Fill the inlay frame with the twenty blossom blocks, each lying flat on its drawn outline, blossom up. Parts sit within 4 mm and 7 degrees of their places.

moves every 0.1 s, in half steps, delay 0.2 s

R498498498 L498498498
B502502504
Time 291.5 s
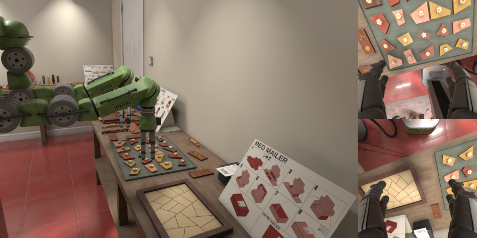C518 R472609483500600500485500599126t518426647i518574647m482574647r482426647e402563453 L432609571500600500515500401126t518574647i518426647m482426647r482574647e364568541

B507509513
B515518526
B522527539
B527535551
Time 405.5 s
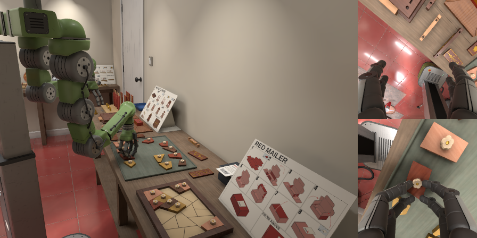C518 R439653556500600500552500585016t518484646i518517646m482510645r482488645e409610487 L357609660500600500590500456126t518574647i518426647m482426647r482574647e343567588

Rr500503499
Rt500505498i500492497m500496498r500505498
hold
Ri500493498r500502500
Rm500499500
R500494496
R500476496
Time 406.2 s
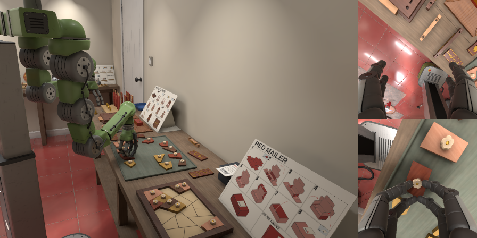C518 R439653556500600500552500585016t518484646i518516646m482507644r482492644e409610487 L357609660500600500590500456126t518574647i518426647m482426647r482574647e343567588

R502456494500496500500
R513452480500478500500
R525460461500456500500
R540478437500430500500
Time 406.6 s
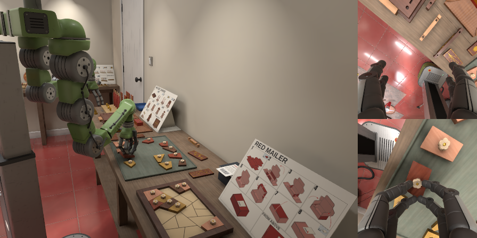C518 R440645554500600500546499589016t518484646i518516646m482507644r482492644e410609488 L357609660500600500590500456126t518574647i518426647m482426647r482574647e343567588

R551492422498408500500
R555498414498398500500
R557500414498396500500
R557500414498396498500
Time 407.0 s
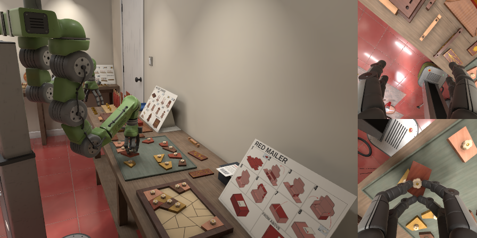C518 R448642541500600501495499600016t518484646i518516646m482507644r482492644e407607480 L357609660500600499590500456126t518574647i518426647m482426647r482574647e343567588

R557500414500396498500
R557500414500396498500
R557500414498398498500
R557502414498398498500
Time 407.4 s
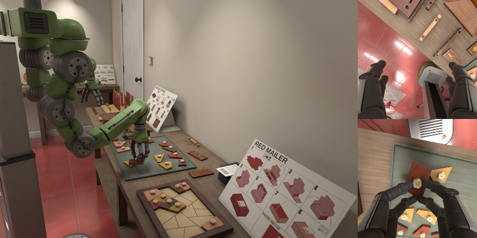C518 R461642523499600501426499567016t518484646i518516646m482507644r482492644e404603476 L357609660500600499590500456126t518574647i518426647m482426647r482574647e343567588

R557502414498396498500
R557500412498396498500
R557500412498396498500
R557500414498398496500
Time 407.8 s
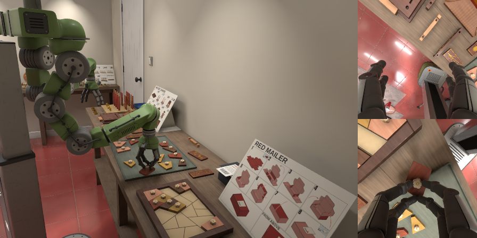C518 R475642502499600501401499487016t518484646i518516646m482507644r482492644e406598476 L357609660500600500590500456126t518574647i518426647m482426647r482574647e343567588

R555502416500400496500
R551506424500408498500
R544508436498422498500
R532510453498444498500
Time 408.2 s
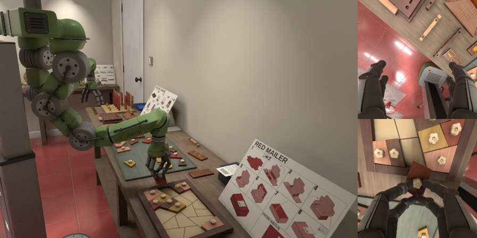C518 R486643487499600501429500429016t518484646i518516646m482507644r482492644e412595477 L357609660500600500590500456126t518574647i518426647m482426647r482574647e343567588

R517510471498466498500
R507506486498484498500
hold
hold
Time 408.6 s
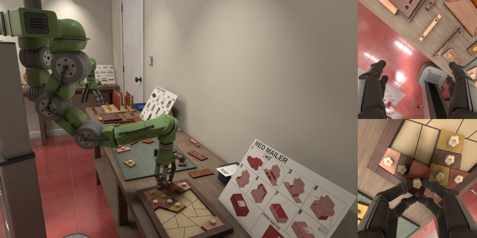C518 R492645478500600500460500408016t518484646i518516646m482507644r482492644e416594476 L357608660500600500590500456126t518574647i518426647m482426647r482574647e343567588

hold
hold
hold
R500508498
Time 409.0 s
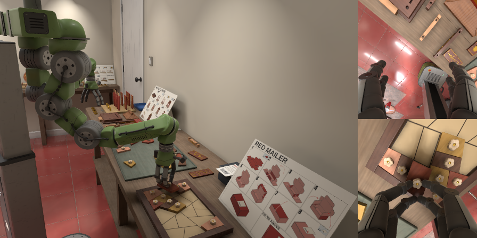C518 R492645478500600500460500408016t518484646i518516646m482507644r482492644e416594476 L357609660500600500590500456126t518574647i518426647m482426647r482574647e343567588

R500516498
R500514498
R500510498
R498510498
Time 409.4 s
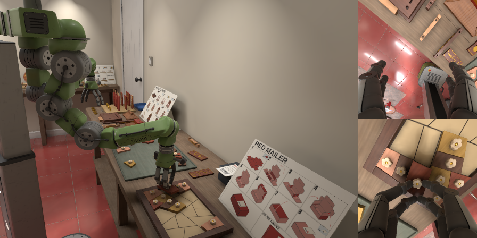C518 R492648478500600500460500408016t518484646i518516646m482507644r482492644e416595476 L357608660500600500590500456126t518574647i518426647m482426647r482574647e343567588

R498510498
R498510498
R498510498
R496508500
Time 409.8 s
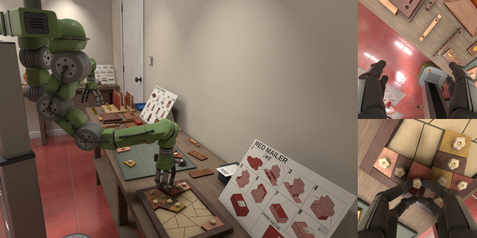C518 R492650478500600500460500408016t518484646i518516646m482507644r482492644e415595476 L357608660500600500590500456126t518574647i518426647m482426647r482574647e343567588

R498504500
R498502498500498500500
hold
hold
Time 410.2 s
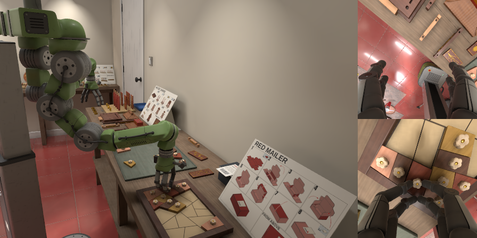C518 R492651478500600500461500408016t518484646i518516646m482507644r482492644e415596476 L357608660500600500590500456126t518574647i518426647m482426647r482574647e343567588

hold
hold
hold
R498500500
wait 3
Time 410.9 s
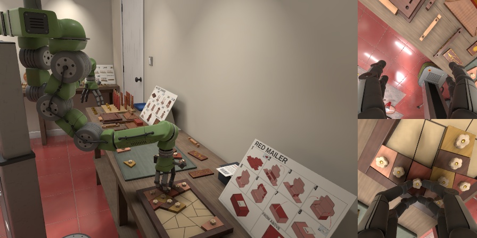C518 R492651478500600500461500408019t518482647i518518647m482508644r482491644e415596476 L357609660500600500590500456126t518574647i518426647m482426647r482574647e343567588

Rt500502500i500496499
Rt500501500i500499500m500499500r500501500
Rt500499500i500501500m500501500r500499500
Rt500498500i500502500m500502500r500498500
Rt500497500i500502500m500503500r500497500
Rt500497500i500503500m500504500r500496500
Rt500496500i500505500m500511501r500490501
Ri500503500m500511502r500490502
Rm500510502
Rr500495501
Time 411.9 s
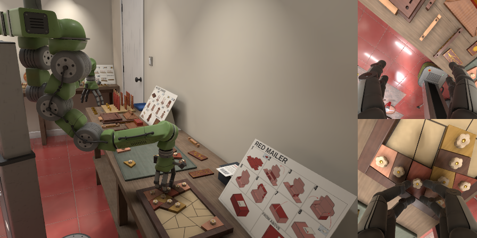C518 R492651478500600500461500408027t518478647i518522647m482518646r482482646e415596476 L357608660500600500590500456126t518574647i518426647m482426647r482574647e343567588

hold
hold
R498476498m500501500
R498454502t500498500i500502500m500502500r500498500
R489456522
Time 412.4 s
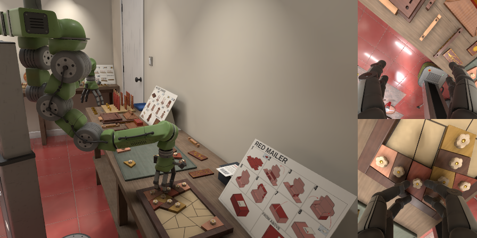C518 R492649478500600500461500408028t518478647i518522647m482521646r482479646e415595476 L357609660500600500590500456126t518574647i518426647m482426647r482574647e343567588

R476470547m500502500
R461484577
R452494600
R446498608
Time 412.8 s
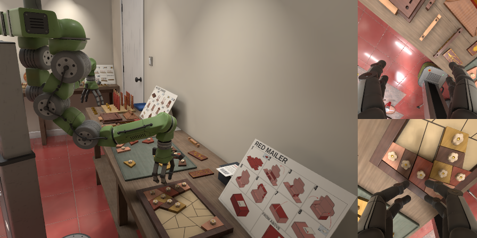C518 R488643485500600500461500408031t518476647i518524647m482523647r482477646e412593477 L357608660500600500590500456126t518574647i518426647m482426647r482574647e343567588

R442500608
R440500606
R438500606
R436500606
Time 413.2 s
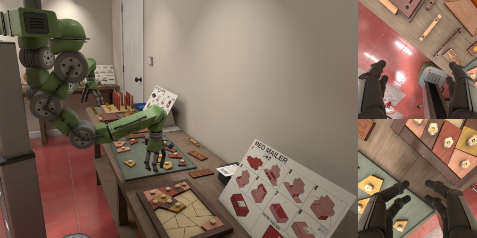C518 R476642509501600499461499408031t518476647i518524647m482524647r482477646e407595477 L357609660500600500590500456126t518574647i518426647m482426647r482574647e343567588

R434500604
R430500602
R430500600
R428500597
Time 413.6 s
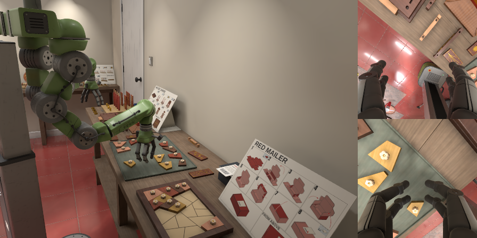C518 R462642532501600499461499408031t518476647i518524647m482524647r482477646e408596480 L357609660500600500590500456126t518574647i518426647m482426647r482574647e343567588

R426498597
R422500595504502502500
R420500595
R421500593
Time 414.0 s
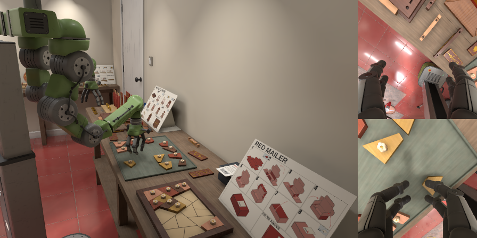C518 R446642553501600499461499408031t518476647i518524647m482524647r482477646e410597489 L357609660500600500590500456126t518574647i518426647m482426647r482574647e343567588

R421502589
R425510577
R436516566
R456518544
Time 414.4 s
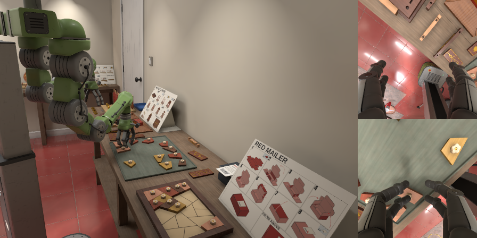C518 R427644575500600499460499408031t518476647i518524647m482524647r482477646e410597501 L357609660500600500590500456126t518574647i518426647m482426647r482574647e343567588

R473516527
R488510512502500500500
hold
hold
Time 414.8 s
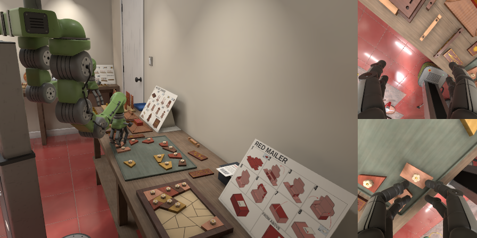C518 R420647582500600499460500408031t518476647i518524647m482524647r482477646e409597507 L357609660500600500590500456126t518574647i518426647m482426647r482574647e343567587

hold
hold
hold
hold
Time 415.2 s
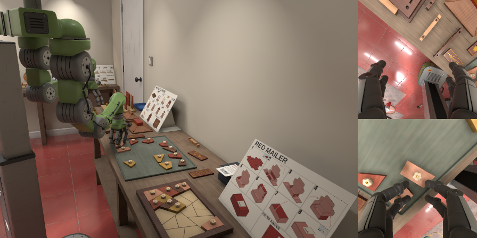C518 R420647582500600500460500408031t518476647i518524647m482524647r482477646e409597506 L357609660500600500590500456126t518574647i518426647m482426647r482574647e343567588

R502498496
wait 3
R504498496500502500500
R508500494500504500500
R508500494
